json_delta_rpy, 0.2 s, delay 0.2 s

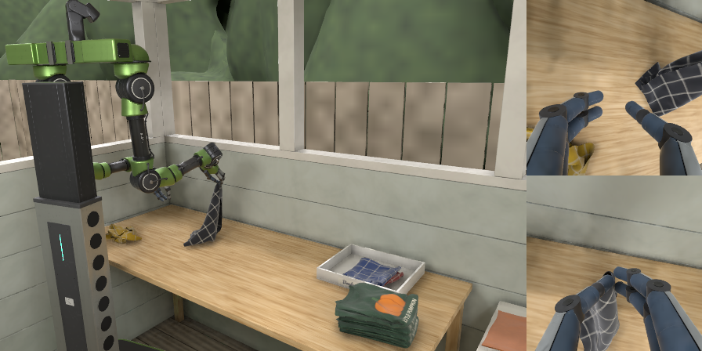R 535 -319 1090, 65 -7 -76, 1 -99 10, 0, tips 0 -9 147, 12 8 148, -12 7 149. L 489 -17 987, 17 -34 -93, -26 -92 29, 30, tips 0 24 145, 12 -23 147, -12 -23 146. Base. Camera -1321 -1398 1659, 88 40 -25, 40 -91 -2

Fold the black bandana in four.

{"right": {"position": {"x": 2.7, "y": -6.6, "z": -25.5}, "rotation": {"roll": 0.3, "pitch": 1.3, "yaw": 0.0}}, "left": {"grip": 0.24}}
